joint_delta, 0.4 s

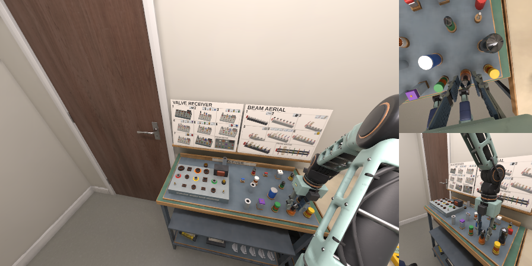R joints 34 35 4 109 -4 37 -27, 430 -235 67, -1 1 -100, -1 -100 -1, 36. Torso joints 378. Base. Camera 8 151 714, 82 15 -55, 18 -98 0

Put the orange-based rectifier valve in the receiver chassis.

R500500500500500500500486 B500500500
